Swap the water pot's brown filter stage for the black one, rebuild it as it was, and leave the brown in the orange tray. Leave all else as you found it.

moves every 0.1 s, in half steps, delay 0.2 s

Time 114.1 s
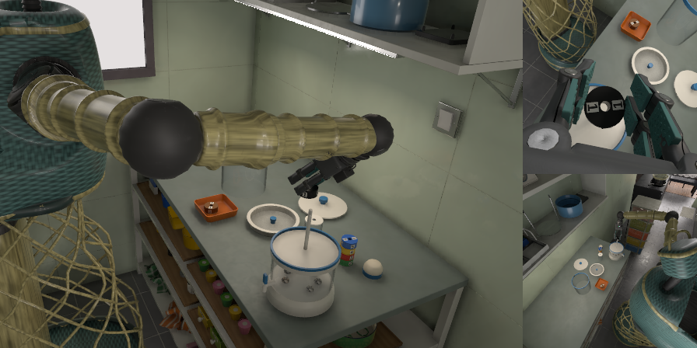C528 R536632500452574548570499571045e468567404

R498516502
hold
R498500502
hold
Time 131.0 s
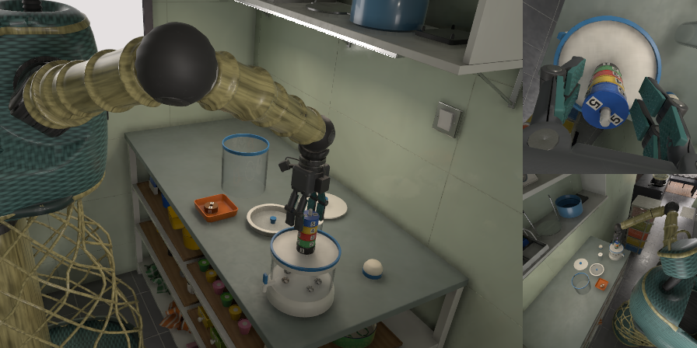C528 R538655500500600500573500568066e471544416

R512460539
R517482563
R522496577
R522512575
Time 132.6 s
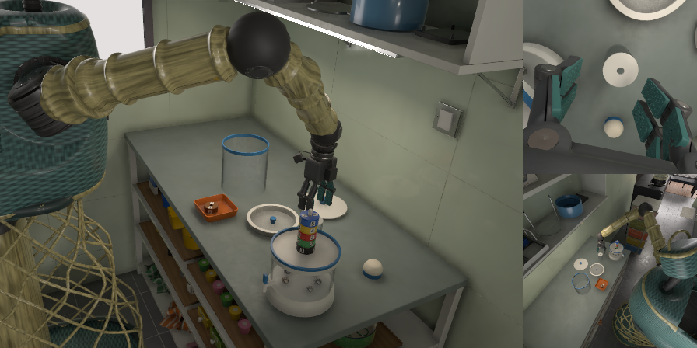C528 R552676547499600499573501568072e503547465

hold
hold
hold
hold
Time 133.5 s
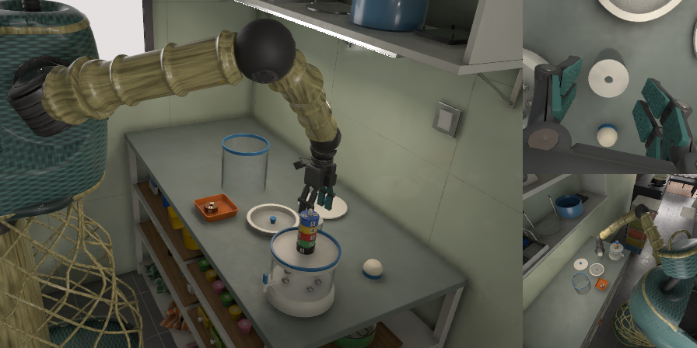C528 R552682549500600500573500568072e505550469

R500540500
R500526502
R498514502
hold
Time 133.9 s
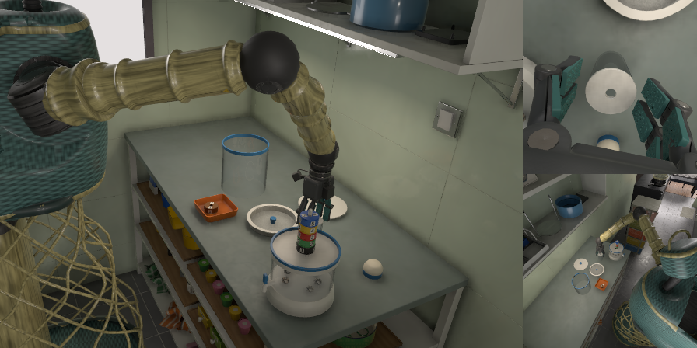C528 R552692549500600500573500568072e507555471

hold
R500498500500498500460
R500498500500498500460
R498498502500500500460
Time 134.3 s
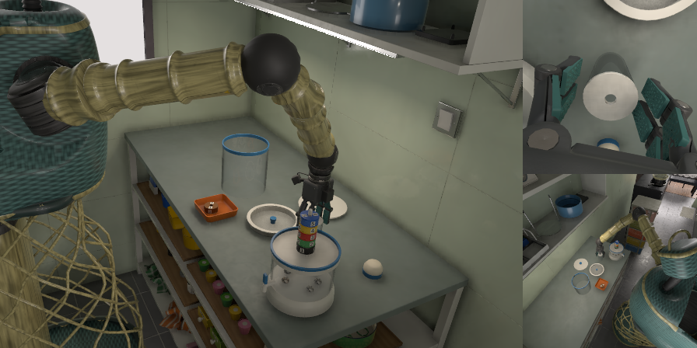C528 R552694549500600500573500568072e508556472

R498498502500500500460
R500500500500500500490
R500500500500500500490
R498500500500500500490
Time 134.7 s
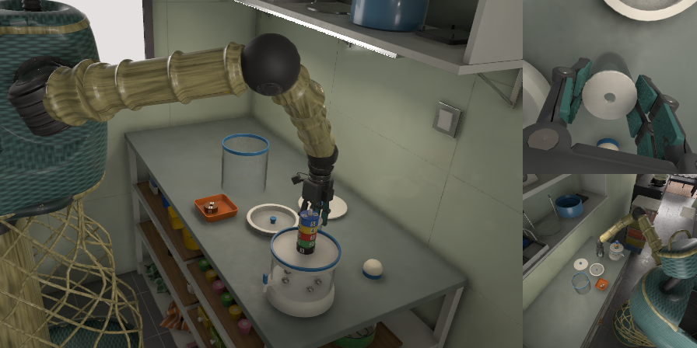C528 R552694549500600500573500568053e508556472

hold
hold
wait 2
R500476500
R500450500
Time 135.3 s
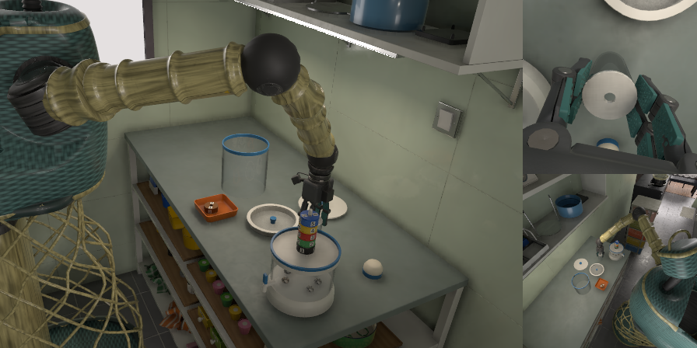C528 R552694549500600500573500568053e508556472

R498422492e478460469
R495404482e469454454
R492396468e461448442
R490398458e457450438
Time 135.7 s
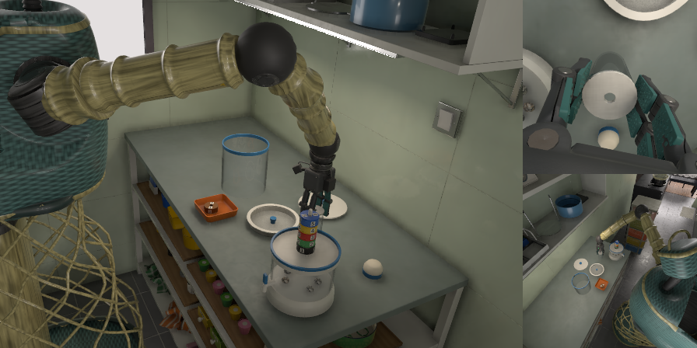C528 R552682547500600500573500569053e505551468

R489400452e454454434
R489398452e452458434
R487398451e448462435
R485402447e446466435
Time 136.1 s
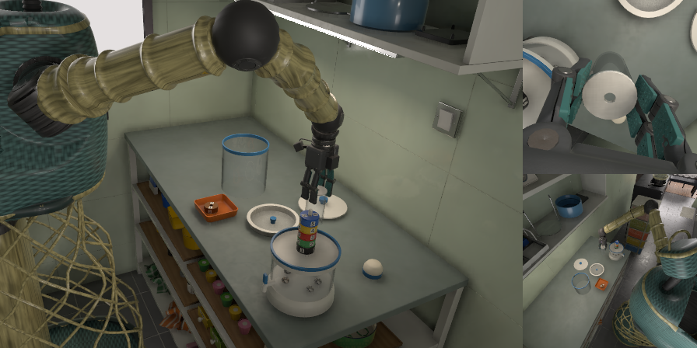C528 R550660539500600501573499569053e496540455

R487404443e444470435
R487406441e444476435
R485408439498502500500e442482435
R485410437e443486437
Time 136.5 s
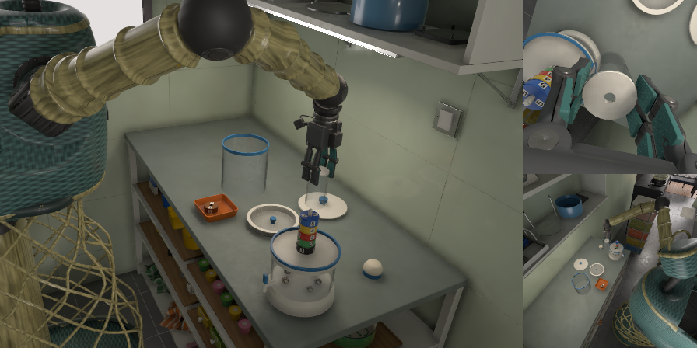C528 R547639527500600501573499569053e484533440

R482422433e445496437
R482440427e446506435
R482466423e450520435
R482490423
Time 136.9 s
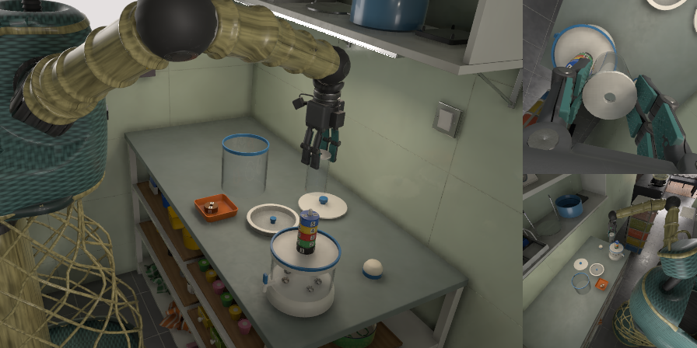C528 R543621513501600501573499568053e471530425

R485518441
R490538462
R495544484
R500538498
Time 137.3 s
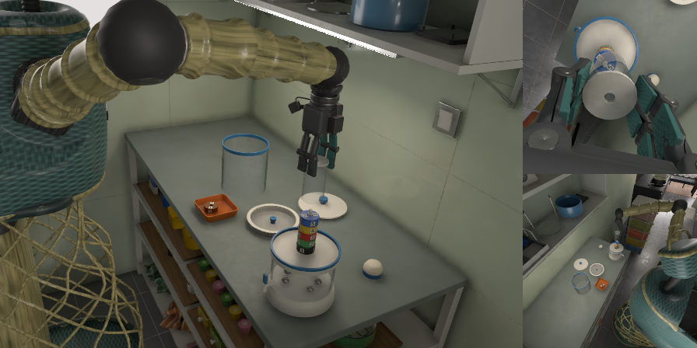C528 R540621498500600501573499568053e462536412

R498522502
hold
hold
hold
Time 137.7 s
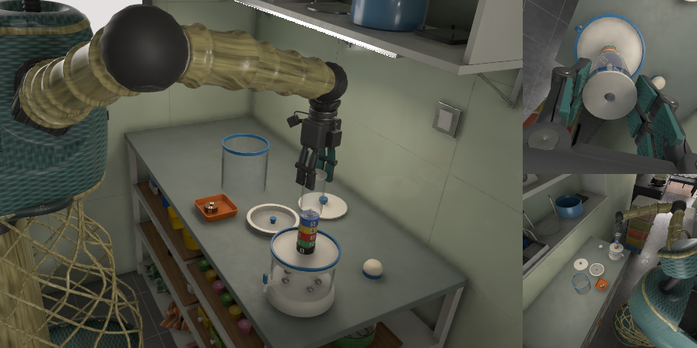C528 R540628497500600500573500568053e463538411

R494502506496500496500
R489506513489500491500e505488510
R485508517487500489500e505482514
R487508515489500491500
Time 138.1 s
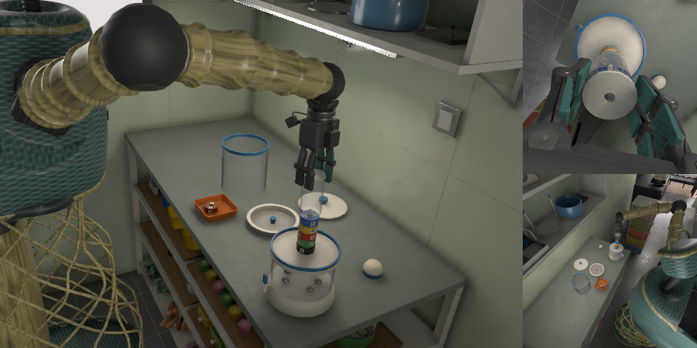C528 R539628498502600498573500568053e463538411

R494506506494500494500
R500502500
R504500494
R508500492502500502500
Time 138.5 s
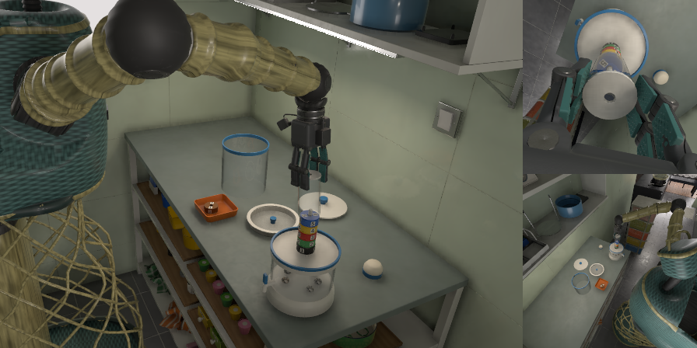C528 R537630500508599491573500568053e464534415

R508500494504500504500
R506502496506500506500
R506504494506500508500
R504504494508500508500
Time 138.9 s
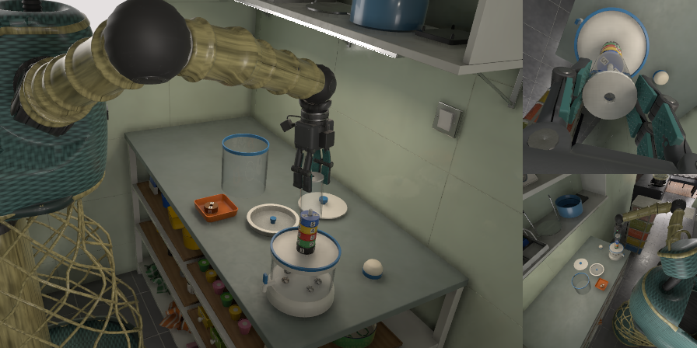C528 R539630498506600494573500568053e464536413

R502506498506500506500
R500506500504500504500
R500504502
hold
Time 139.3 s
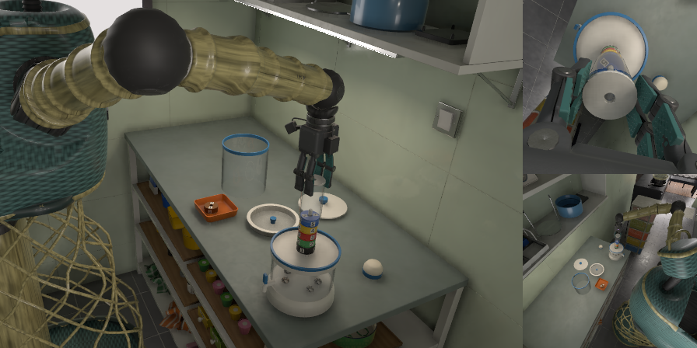C528 R540632497501600499573500568053e464539411

hold
hold
R498514500
R498532500
R500546500
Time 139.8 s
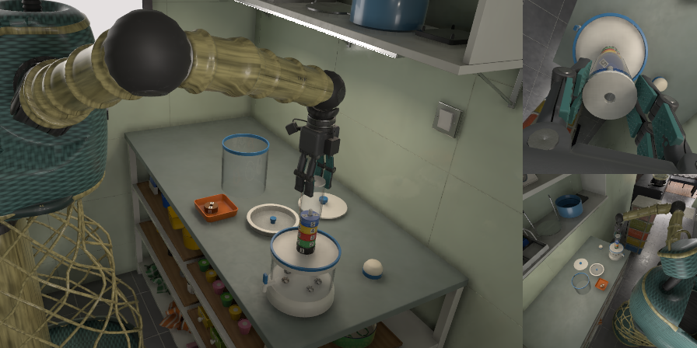C528 R540632497500600500573500568053e464540411

R500552502e516520503
R498554502
R498554500
R498548500
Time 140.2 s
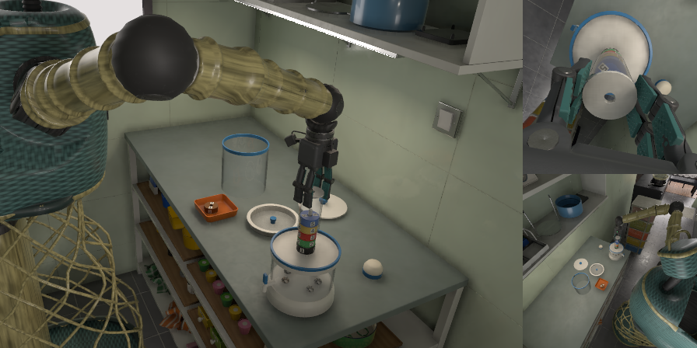C528 R540641497500600499573500568053e466542412

R498542502
R498534502
R498526500
R498512500
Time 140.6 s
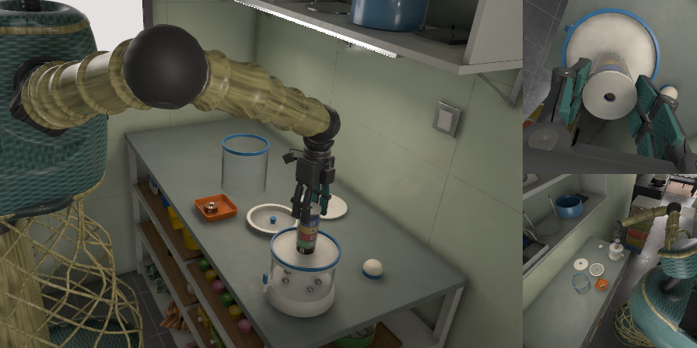C528 R540652497501600500573500568053e470545414

R498502500500500502519
hold
R498498500500500500500
hold
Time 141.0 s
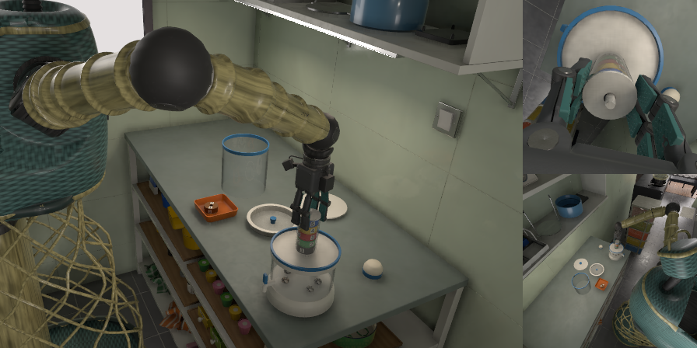C528 R540656497500600500573500568055e471545415

hold
hold
R500476502e492500492
R500452504e485494489
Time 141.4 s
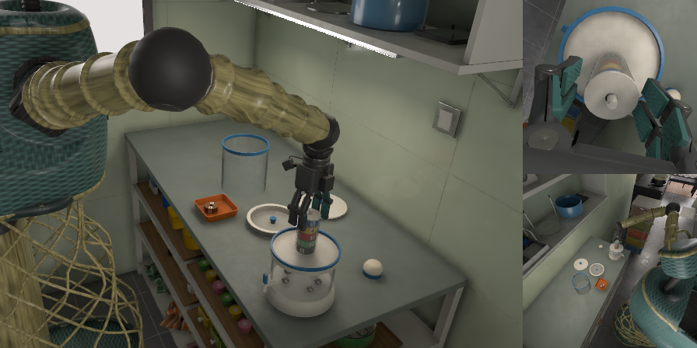C528 R540656497500600500573500568072e471546414

R504434506
R515432509
R539452520500498500500
R562476531500496500500
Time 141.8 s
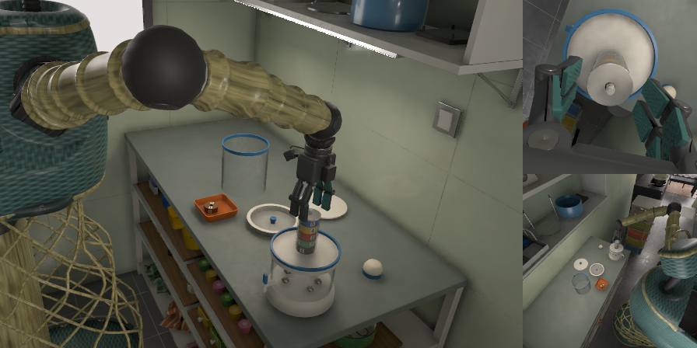C528 R540647497500600500573500568072e469544413

R580494536500496500500e551490561
R586502539500494500500e558498567
R578522536e558508565
R568544532500496498500e555518561
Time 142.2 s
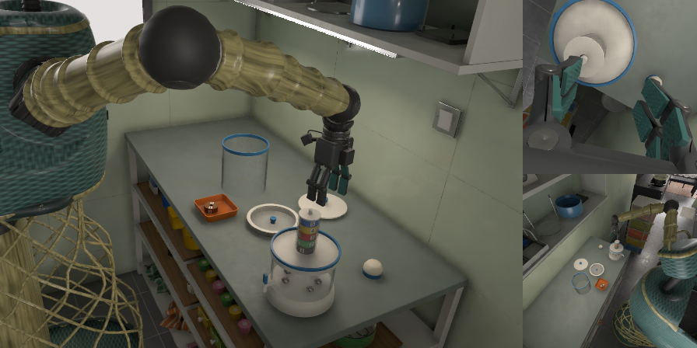C528 R552640503500600500572500570072e475539422

R562570529500494498500e555530557
R560586527500494498500e555540555
R557596525500494498500e555550555
R555596525500494498500
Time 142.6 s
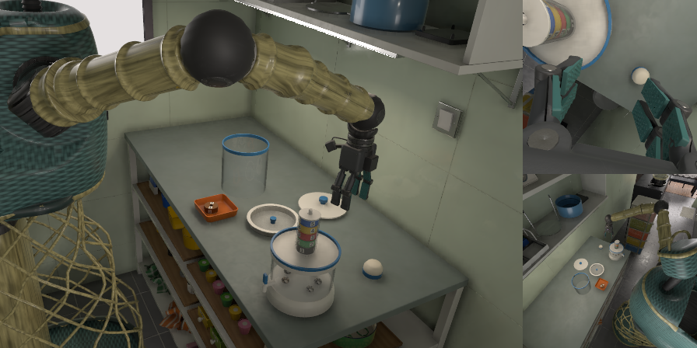C528 R568649510499600500569501573072e487543436

R551594525502494498500
R551596523502494498500
R551598523500494498500e543568556
R549598523500494498500e539572554
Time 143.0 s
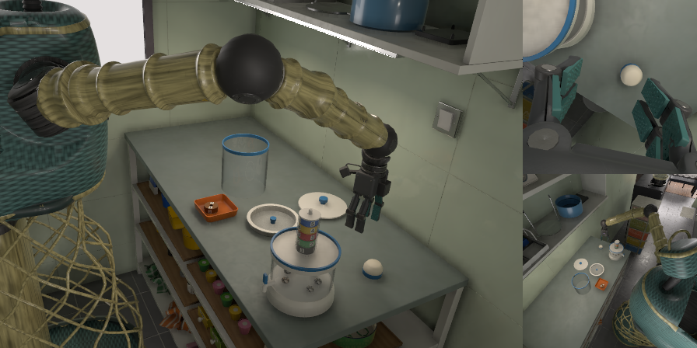C528 R580669515499600500566501576072e499554449

R547594522e535572554
R541582518500496496500e529566549
R527562513500496496500
R512542505
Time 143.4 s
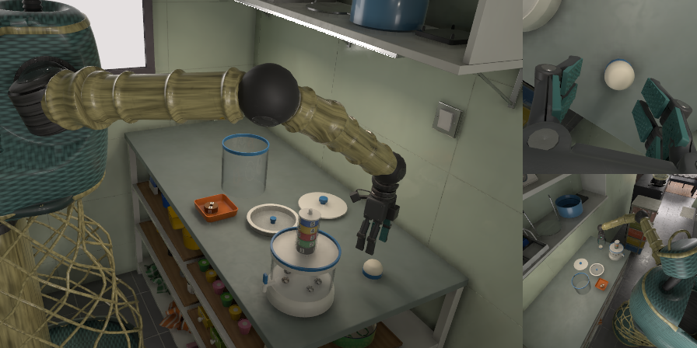C528 R592690520498600500563501578072e508570462

R502520502
hold
hold
R500498500
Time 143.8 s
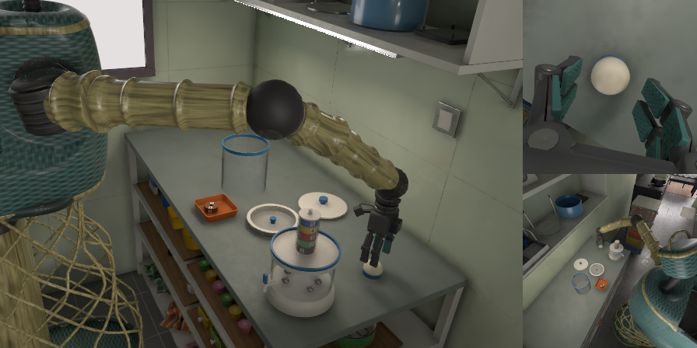C528 R596700522500600500561500579072e511577468

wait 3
R500498500
hold
hold
R498500500
hold
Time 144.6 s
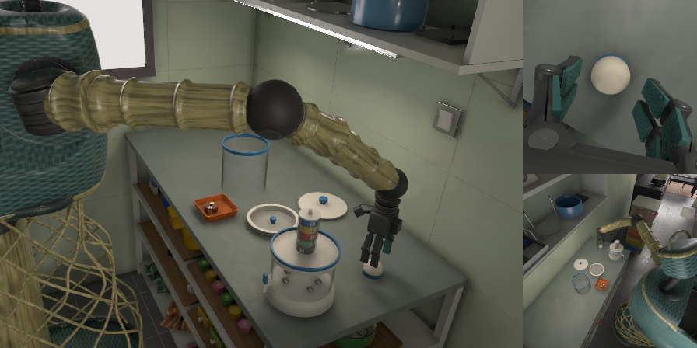C528 R596700522500600500561500579072e511577467

R498508500
R500522502
R500540502
R500552502
R498550500
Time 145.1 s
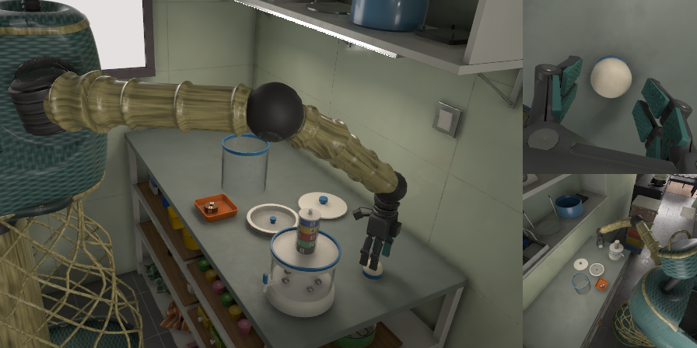C528 R596703522500600500561500579072e511579468

R498536500
R498520502
R498506502
hold
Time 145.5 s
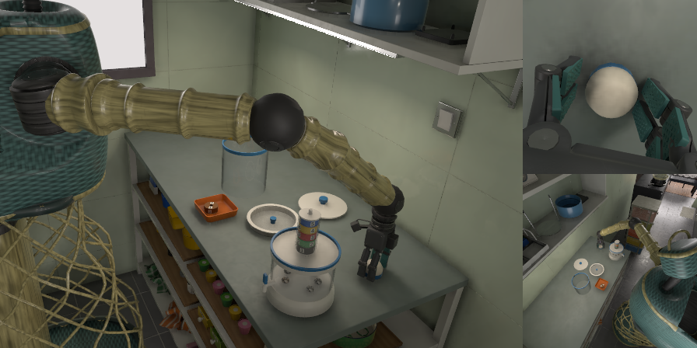C528 R596713522500600500561500579072e513585471

hold
R500500500500500500460
R500500500500500500460
R500498500500500500460
